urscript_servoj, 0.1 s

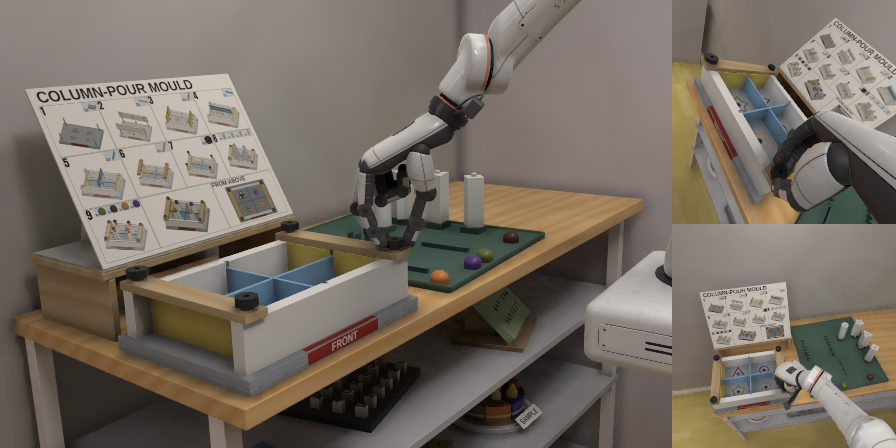R joints -4 -4 137 43 22 -72, 510 108 129, 0 0 -100, 89 46 0, 20, tips 19 47 176, 35 88 178, 9 88 177, -14 59 81, -31 59 73. Torso joints 572. Base. Camera -125 1073 426, 60 -77 -23, -79 -61 -4
servoj([-0.0727, -0.0729, 2.3848, 0.7518, 0.3835, -1.2485])
rq_move(218)
set_thumb([0.019, 0.047, 0.176])
set_index([0.035, 0.088, 0.178])
set_middle([0.009, 0.088, 0.177])
set_ring([-0.014, 0.059, 0.081])
set_little([-0.031, 0.059, 0.073])
set_torso([0.572])
set_base([0.000, 0.000, 0.0000])

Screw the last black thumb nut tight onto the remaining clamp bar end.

servoj([-0.0732, -0.0718, 2.3828, 0.7485, 0.3826, -1.2450])
rq_move(217)
set_thumb([0.019, 0.046, 0.176])
set_index([0.035, 0.089, 0.178])
set_middle([0.009, 0.089, 0.177])
set_ring([-0.014, 0.058, 0.083])
set_little([-0.031, 0.058, 0.076])
set_base([0.000, 0.000, -0.0001])
